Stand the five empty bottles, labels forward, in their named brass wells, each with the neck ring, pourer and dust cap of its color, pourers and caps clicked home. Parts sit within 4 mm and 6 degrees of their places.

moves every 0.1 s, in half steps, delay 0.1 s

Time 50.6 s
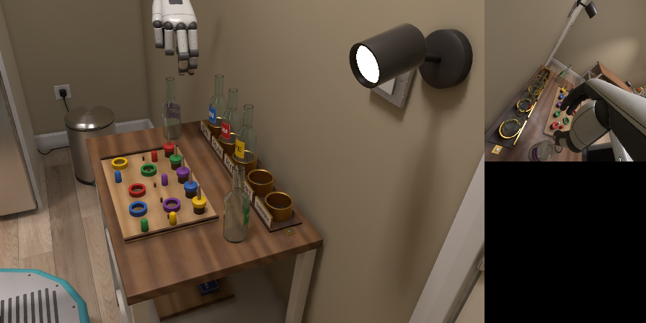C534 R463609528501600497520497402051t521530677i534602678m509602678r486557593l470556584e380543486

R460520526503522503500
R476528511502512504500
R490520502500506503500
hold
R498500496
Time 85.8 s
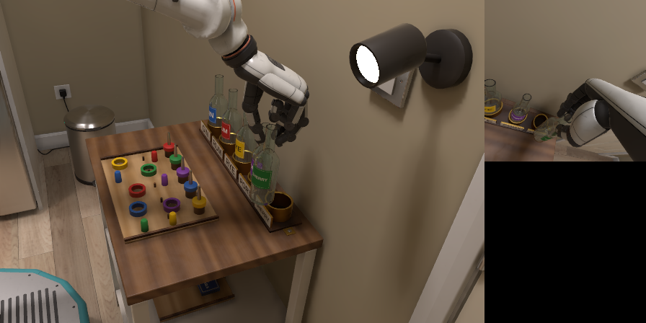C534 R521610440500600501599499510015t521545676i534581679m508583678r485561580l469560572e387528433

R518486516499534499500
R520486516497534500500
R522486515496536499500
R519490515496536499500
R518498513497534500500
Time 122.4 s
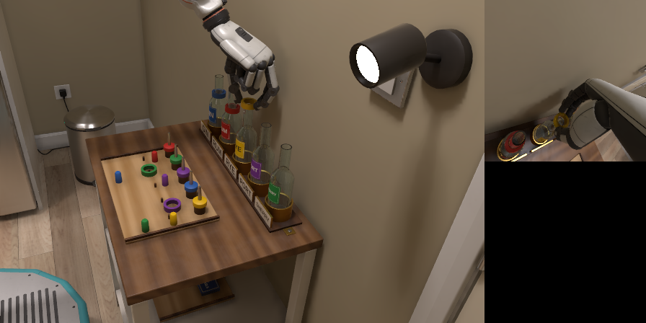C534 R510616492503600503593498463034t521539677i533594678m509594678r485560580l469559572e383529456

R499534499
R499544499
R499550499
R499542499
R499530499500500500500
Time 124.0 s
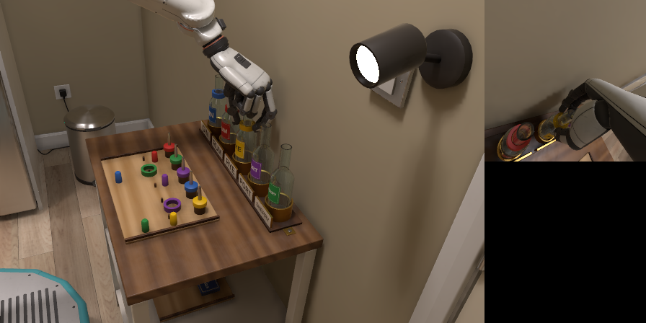C534 R510631492502600502593499463038t521537677i534596678m509596678r485560580l469559572e387532458

Rt500492500i500508500m500508500r500499502l501498504
Rr500497509l500498504
Rm500505500l501497508
Rr500499504l500499505
Rr500500503l500500504
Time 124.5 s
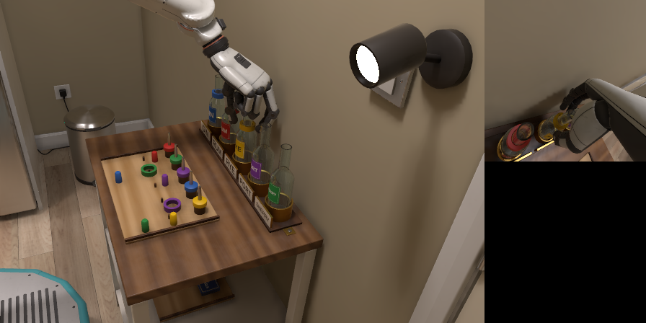C534 R510631492502600502593499463054t521529677i534604678m509604678r486557588l469556580e387532458

Rr500500503l501500502
R499488499l501500502
R499468499r500500503l501500502
R499442499r500500503l500500502
R499420499
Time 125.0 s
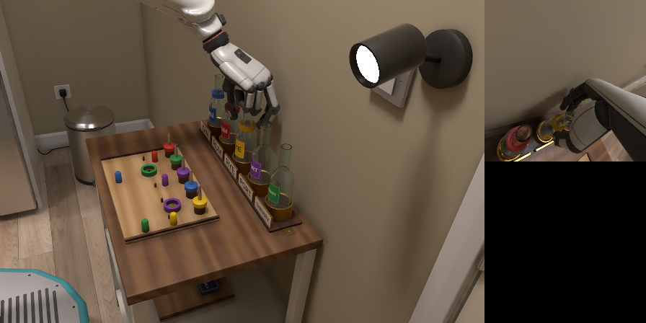C534 R510624492503600502593499463054t521529677i534604678m509604678r486557593l469556583e385530457

R490408499500504500500l501499501
R479406497500508500500l501499501
R457436493499516501500
R432488489499526504500
R419532488497530503500
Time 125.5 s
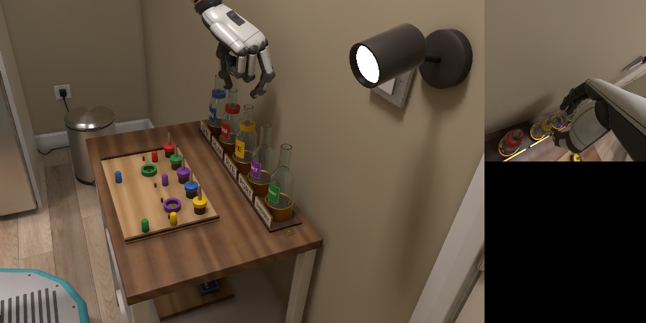C534 R501607490502600502588499452054t521529677i534604678m509604678r486557594l470555585e376524455

R417552486497530503500
R419560488497532503500
R420566486497532503500
R420566486497530503500
R420564486497530503500
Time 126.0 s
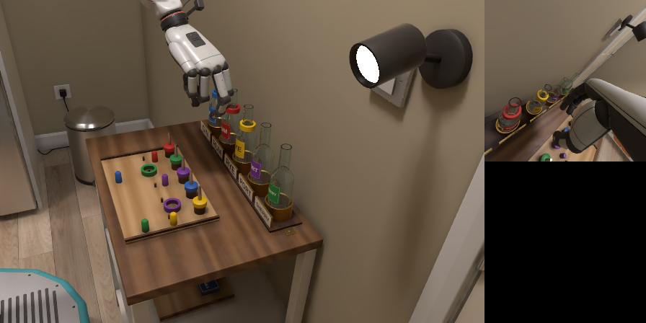C534 R479623487502600501570499429054t521529677i534604678m509604678r486557594l470555585e369521456

R420562486497530503500
R420564486497530503500
R420564486497532503500
R420564486497530503500
R423562486497530503500
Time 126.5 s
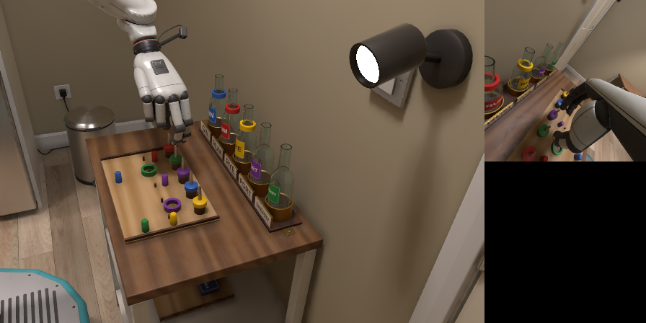C534 R458640484502600499547498412054t521529677i534604678m509604678r486557594l470555585e367521459

R429560486499528501500
R443554488500522503500
R469544493500512503500
R487528496
R494512497
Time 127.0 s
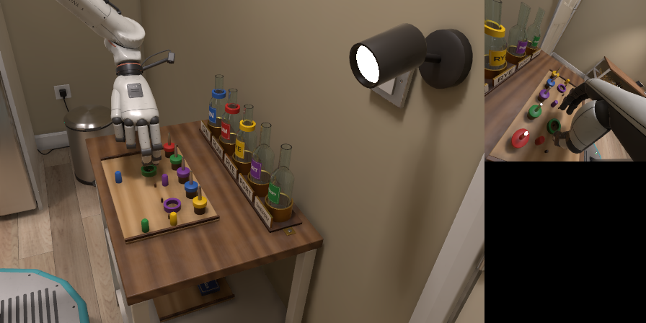C534 R446654482501600498532498405054t521529677i534604678m509604678r486557594l470555585e369523463

hold
hold
R500512497t500502500i500499500m500499500
R501526496t500506499i500497499m500498499r500500498l500500499
R501534496t500502500i500499500m500499500r501500500l500501500
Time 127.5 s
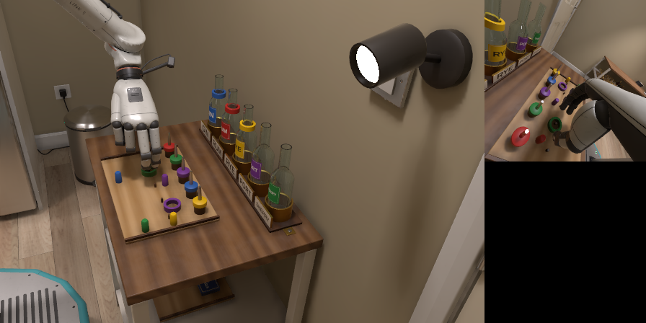C534 R446657482500600498532498405051t521531677i534603678m509603678r486557593l470555584e371524464

R500532497t500504500i500497500m500498500r500500499l500500499
R499528499t500499500i500499500r500500501l500500501
R499522499t500502500m500499500
R500510497t500498500
R500502497
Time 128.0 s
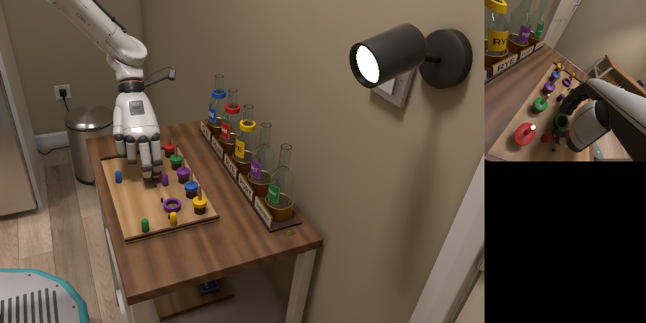C534 R447664482500600499532499405047t521533676i534601678m509602678r486557594l469555585e374527467

hold
hold
Rt500504500i500496500m500496500
hold
Ri500496500m500496500
Rt500504500i500496500m500496500
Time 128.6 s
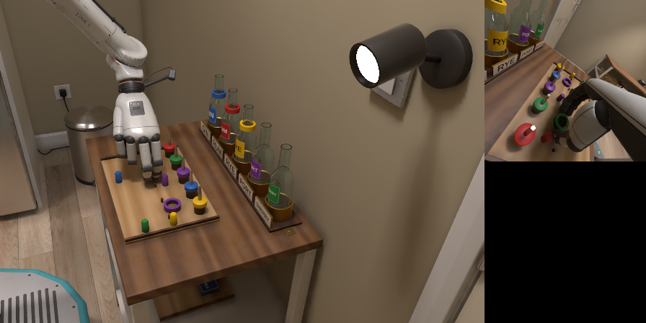C534 R447664482500600499532499405042t521534677i534598678m509598678r486557594l469555585e374527467

Rt500504500i500496500m500496500
Rt500505500i500496500m500496500
Rt500505500i500496500m500496500
Rt500501500i500496500m500495500
Rt500504499i499500500m500499500
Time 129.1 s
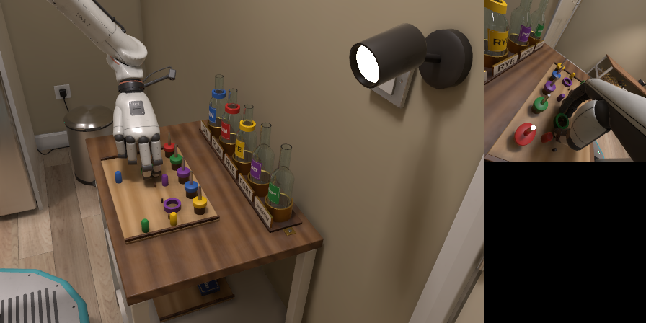C534 R447664482500600499532499405035t521536677i534592678m509592678r486557594l469555585e374527467

Rt501508498i499499499m500499499r500500497l501500498
Rt501512497i499498499m500498498r500500496l501501496
Ri500496499m500496498r500500496
R499488499r500500496l501501496
R499468499r500500496l501501497
R508446494500498500500i499495499r500501496l501501497
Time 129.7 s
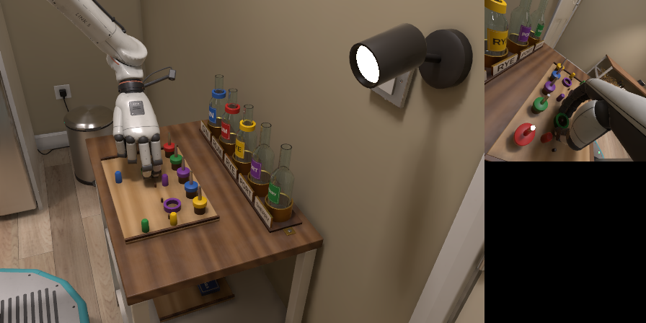C534 R446662482500600499532499405033t521538676i534593678m509593677r486557588l470557580e373526466

R525432488500492500500r500501496l500501497
R547430478500486500500
R567438469500480500500r499501496l500501497
R579446464500476500500
R581450466500476500500r500501497l500501497
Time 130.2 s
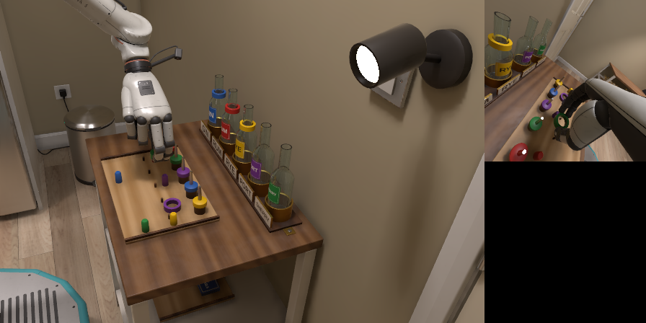C534 R459645476500600499543499410033t521538676i534593678m509593677r486558583l470558575e370521457

R582448464499476499500
R582448464500476497500r500502498
R583446463500476497500
R583446463501476499500
R582448464501474499500
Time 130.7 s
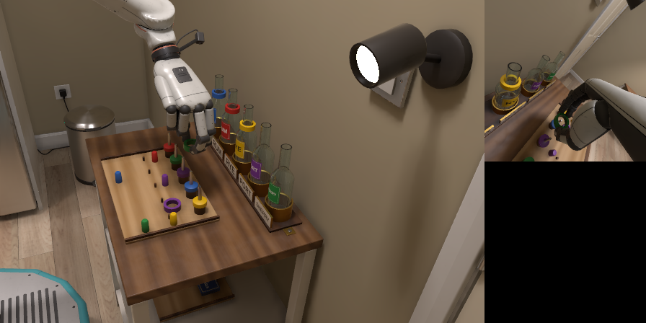C534 R481631467500600498563499422033t521538676i534593678m509593677r486560580l469559573e373521451

R582448464501474496500
R581450466501476496500
R582448464500476497500
R584448465500476497500
R585448464501476496500
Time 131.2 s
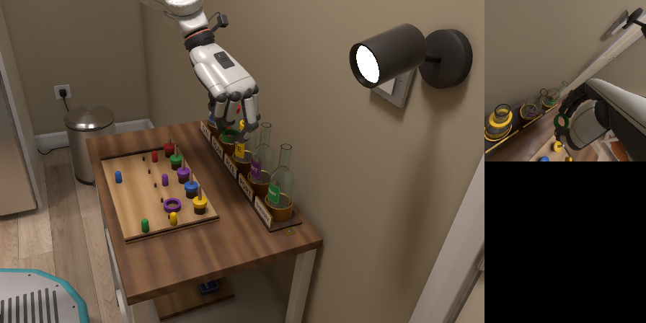C534 R504617457500600498580499439033t521538676i534593678m509593677r486560580l469559573e380524447

R584448465503474497500
R582448464503474497500
R578468466501478496500
R567502472501482496500
R546530483501486496500
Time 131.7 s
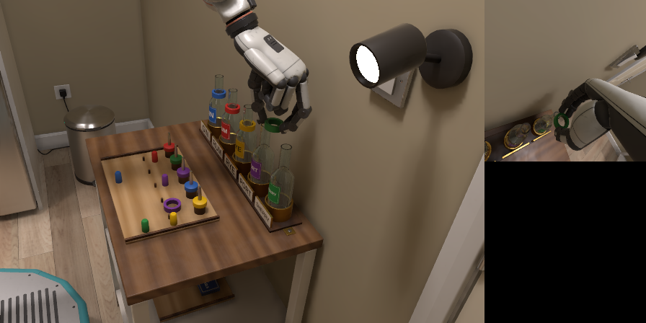C534 R526606447500600499591499459033t521538676i534593678m509593677r486560580l469559573e393533442

R521540492
R503530500500498497500t499509499r499501499
R499514501
R499502501501500499500
hold
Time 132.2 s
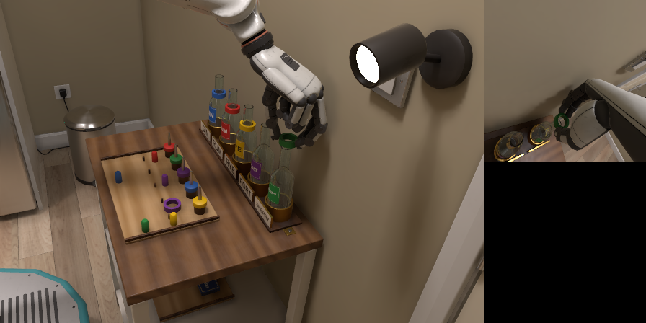C534 R531613445501600499593499463034t520538677i534593678m509593677r485561579l469559573e395535441

hold
R496506502503500500500
R493512505t502509498
R493516502
R496518502
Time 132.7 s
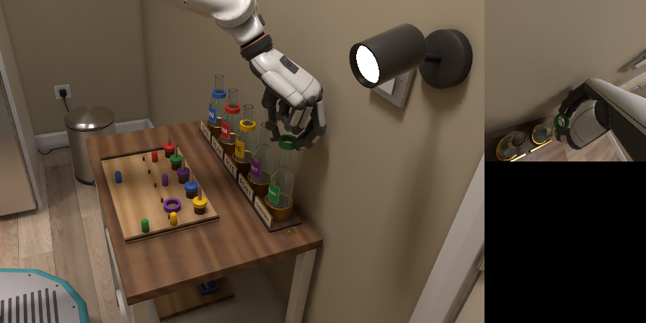C534 R530615446501600501593499463033t521538677i534593678m509593677r485561579l469559573e395535441

R499530499
R499544499501500501500
R497552500
R497550500
R497536500
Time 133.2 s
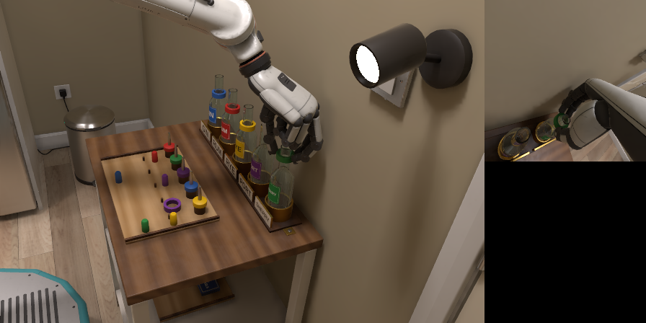C534 R530626446500600501593500464033t521538677i534593678m509593677r485561579l469559573e398537441

R499520499
R499508499
hold
R497498500
hold
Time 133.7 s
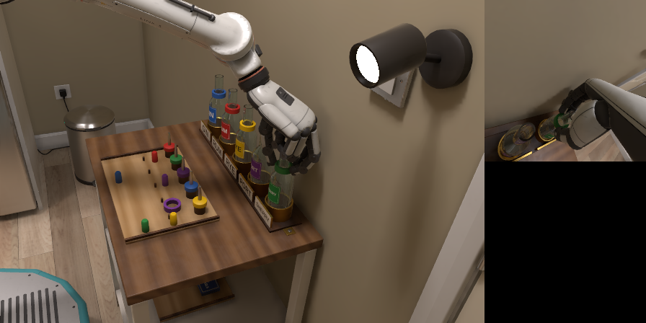C534 R530631446500600501593500463033t521538677i534593678m509593677r485561579l469559573e398538441

hold
hold
Rt500505499i500498499m500498499
Rt500501500i500499500m500499500
Rt500499500i500501500m500501500
Rt500498500i500502500m500502500
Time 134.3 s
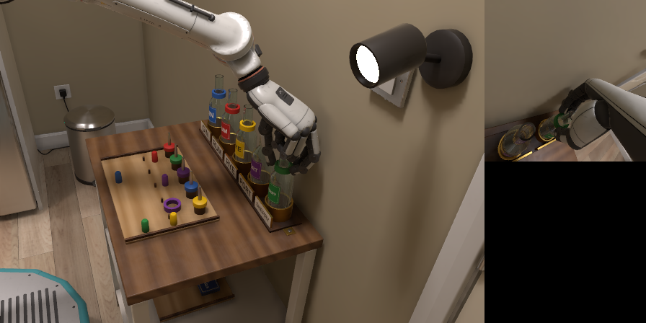C534 R530631446500600501593500463036t521537677i534594678m509594678r485561579l469559573e398538441

Rt500498500i500503500m500503500
Rt500497500i500503500m500503500
Rt500493500i500508500m500508500r500498505l501498503
Ri500508500m500508500l501496505
Rr501496506l501498507
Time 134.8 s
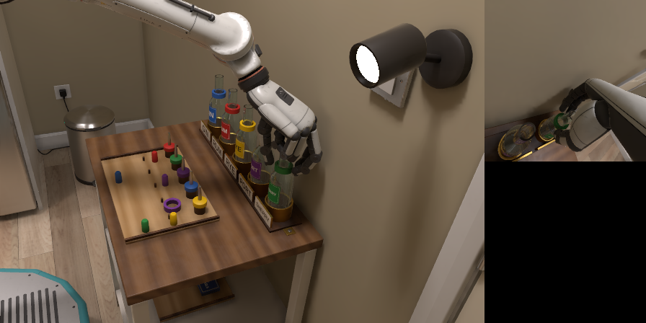C534 R530631446500600501593500463051t521530677i534602678m509602677r486559583l469557576e398538441

Rr500499507l500499504
Rr500499506l501500503
Rr500501505l500500502
R497486500r500500503l501500502
R497466500r500500503l500500502
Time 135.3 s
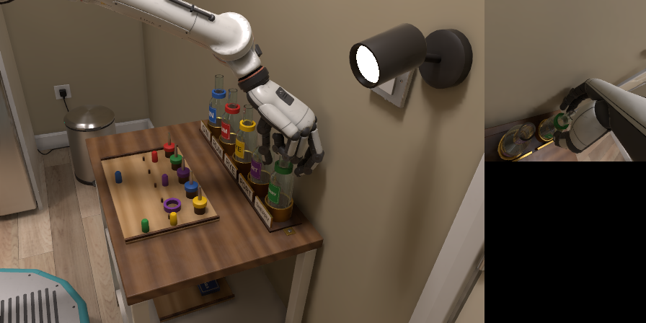C534 R530630446500600501593500463054t521529677i534604678m509604678r486557592l469556581e398538441

R499438499l501500503
R500414500
R489406500
R469412498
R448448498
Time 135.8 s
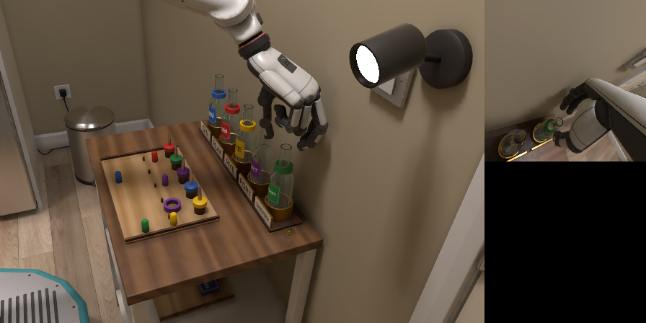C534 R527609446501600501593500463054t521529677i534604678m509605678r486557594l470556584e392532441

R428508499499500499500
R418556498
R421570498499500501500
R423570497
R423570497
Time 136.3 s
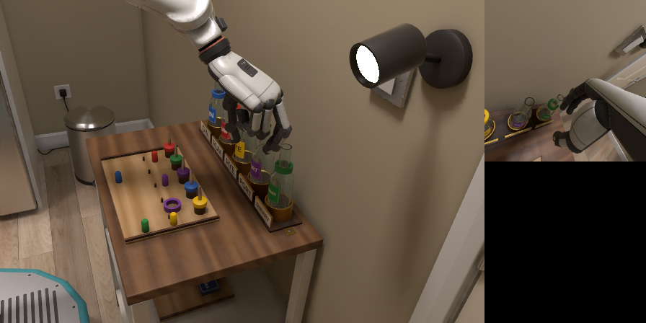C534 R507621445502600500593498463054t521529677i534604678m509605678r486557594l470556584e377522440

R422570496
R423570497499500501500
R425572499
R429568497
R443560497
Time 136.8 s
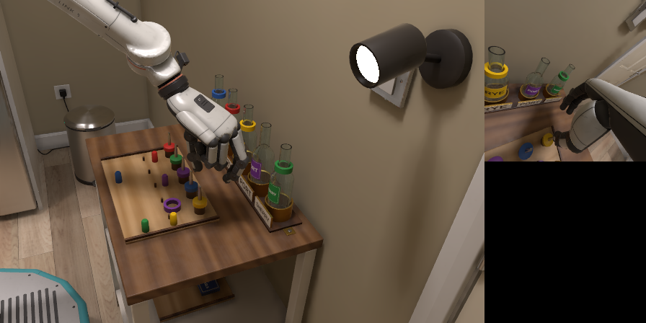C534 R487641445502600500593498464055t521529677i534604678m509605678r486557594l470556584e370518440

R466550499500502500500
R487532499
R496512499499500501500
hold
hold
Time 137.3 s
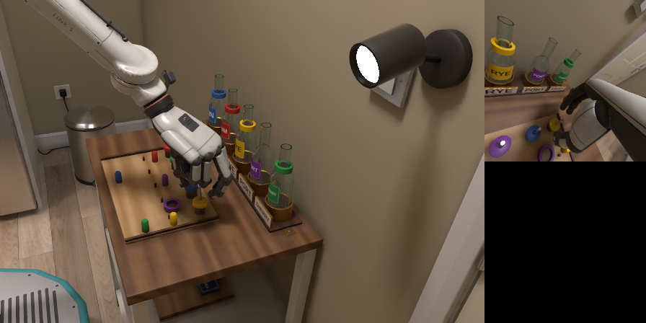C534 R483648445501600499593498463055t521529677i534604678m509605678r486557594l470556584e371518440

hold
R501516499t501502499
R504532498t501506499i500498500m500499500r500500499l500500499
R501538499t500503500m500498500r499500500l500499500
R500534500t500501500i500499500m500499500
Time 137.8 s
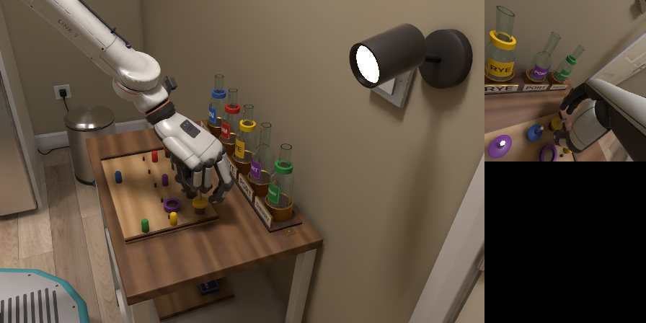C534 R484654445501600499593499463049t521533676i534603678m509604678r486557593l470556584e375521441

R499530499t500503500i499498500m500498500r500500498l501500499
R499526499t500499500i499500500m500501500r501500500l501500500
R499514499t500503500i500498500m500499500r500500499
Rt500499500m500498500r500500501l500500501
Rt500502500m500499500
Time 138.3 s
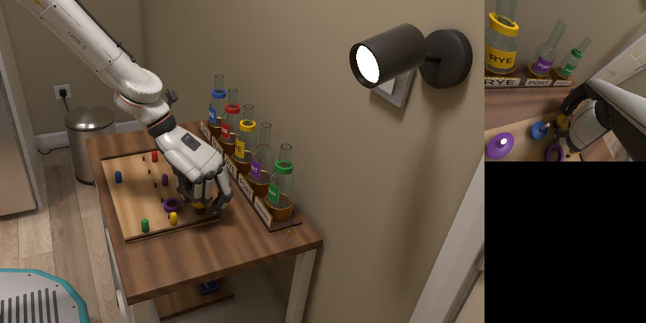C534 R484660445501600499593499463046t521534676i534601678m509601678r486557593l470555584e379523441

Rt500498500m500499500
Rt500501500i500498500m500498500
Rt500504500i500495500m500496500
Rt500504500m500496500
Rt500504500i500495500m500496500
Rt500503500i500495500m500496500
Rt500503500i500495500m500496500
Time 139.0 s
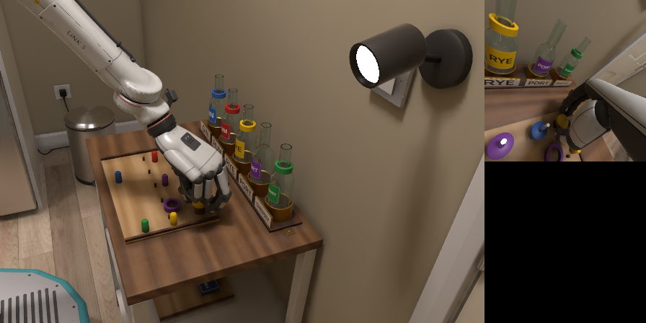C534 R484660445501600499593499463035t522538676i534593678m509595678r486557594l470555584e378523441

Rt500503500i500495500m500496500
Rt500499500i500495500m500496500
Ri500495500m500496500
Ri500499500m500496500
Ri500501500m500496500
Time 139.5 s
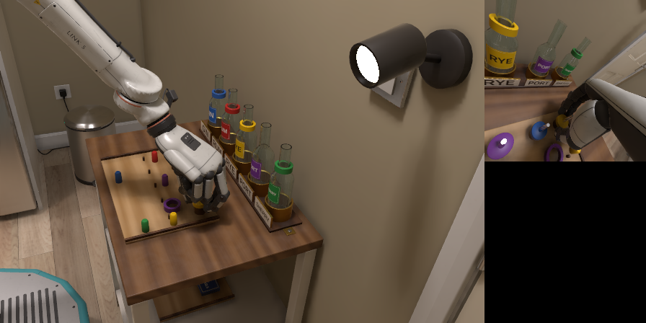C534 R484660445501600499593499463029t521537677i534587678m509589678r486557594l470555584e378522441

Rm500496500
Rm500496500
Rt500505499i500497499m500499499
Rt500511498i499495499m500498499r500501496l500501497
Ri499495499r500500496l501501496
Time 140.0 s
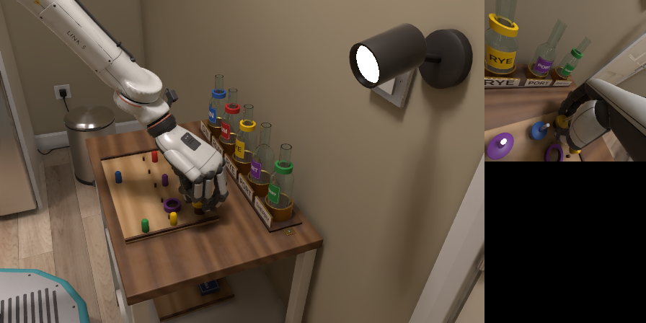C534 R484660445501600499593499463026t522539676i534587678m509587678r486557593l470556584e378522441

R497496500m500496498r500500496
R497482500t501511497i499494498m499495497r500500496l501501497
R500464500t501513497i499493498m499494497r500500496l501501497
R500446500r500501496l501501497
R500438506r500501496l500501497
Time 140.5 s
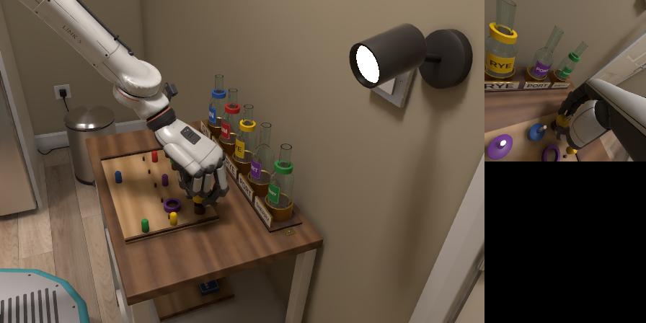C534 R484653445501600499593498463025t521540676i534587678m508587677r486557586l470557578e374520441

R514430526r500501496l500501497
R528426550t501514497i499493498m500494498r499501496l500501497
R535428565t502516496i499492498m500493498r499501497l500501497
R538432571t502518495i498491497m500492497r499502498
R541434571i498490497r500502498
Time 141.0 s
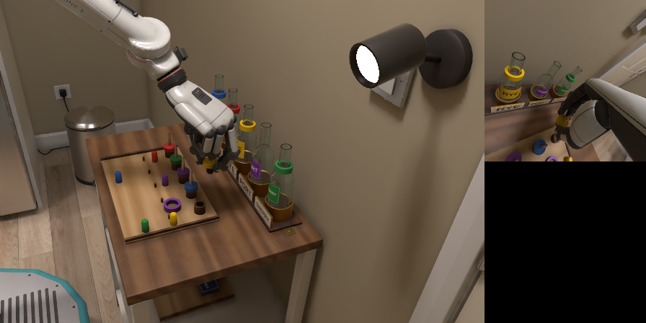C534 R491634458501600499593498463024t521541676i534587678m509587677r486559581l469559573e371519444

R541434571t501519495i498489496m500490496l500500499
R540436569r500502499
R540434572
R538436571
R540436569
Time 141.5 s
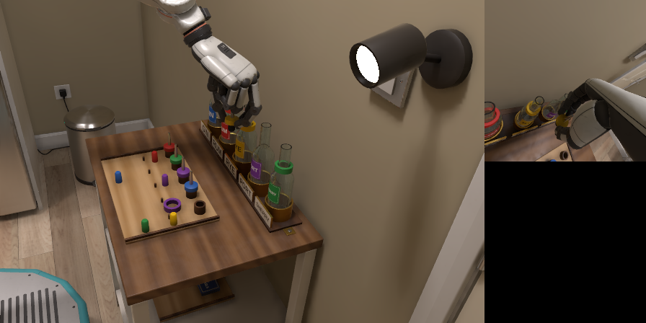C534 R502616478501600499593499463024t521541676i534586678m509586677r486561579l469559572e376523450

R540438569
R537450564
R524484544
R509518519
R503520503
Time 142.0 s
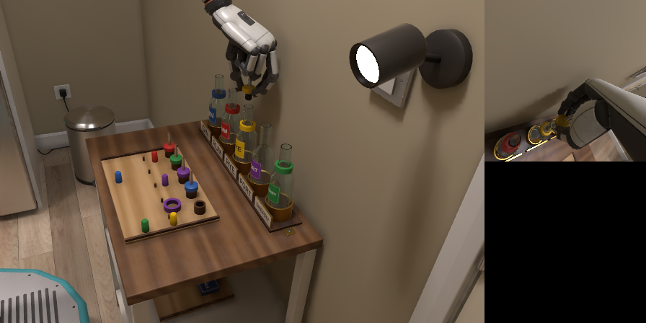C534 R510609492501600499593499463024t521541676i534586678m509586677r486561579l469559572e384529457

Rt501514497i499492498m500493498
hold
hold
R500506497
R498514496501500501500
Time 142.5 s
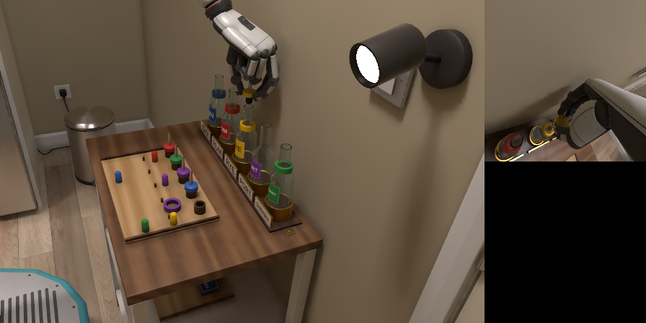C534 R511610492501600499593498463024t521540677i534586678m509586678r486561579l469559572e384529457

R498518496
R500518497
R499522499
R497524497
R497514497
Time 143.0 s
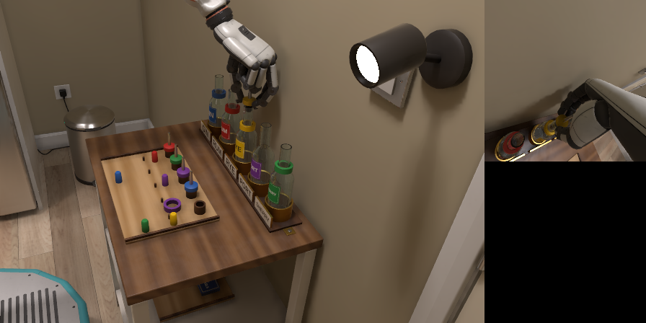C534 R511616492501600500593499463024t521540677i534586678m509586678r486561579l469559572e385530457

R499502499
hold
hold
Rt503519495i498491497m499491496l501500501
R499500499t504531490i497485495m499486494r500499501
R499510499t505541484i496480492m499481491
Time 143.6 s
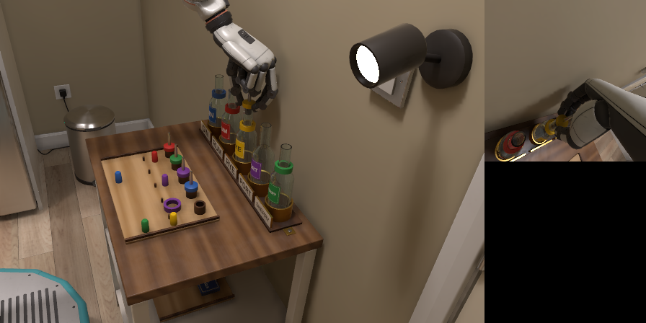C534 R511617492501600500593499463024t522541676i534586678m509586678r486561580l469559573e385530457

R499522499m499481491
R497532497t505544483i496477492m498479491r499501499
R497542497t506549479i495475490m498477489l500500499
R497554497t506554475i495473489m499475487
R496560496t507556473i494472488m499474487
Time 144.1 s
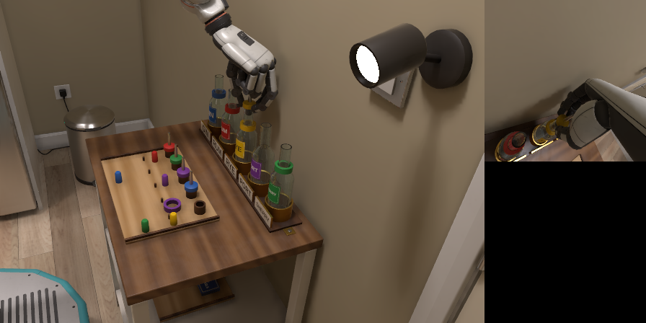C534 R511618492503600500593498463022t521541676i535584678m510585677r485561580l469559572e386531458

R496562496i494473488
R496558499
R497542494
R498522493
R498508493
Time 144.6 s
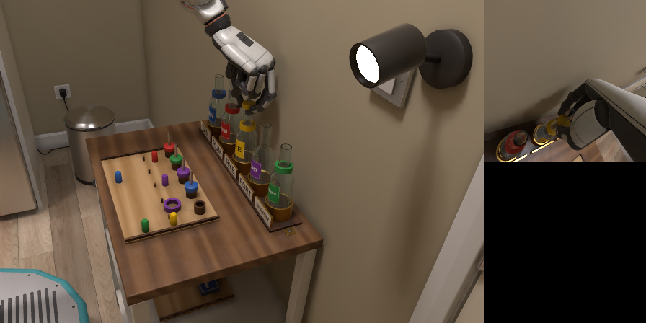C534 R511618492502600500593499464020t519542676i533584677m503583676r485561580l468559572e386531458

R497494494
R498484496
R497478497t508553476i496473489m505478488r500500499
R497480497
Rt508555474i494472488m503475487
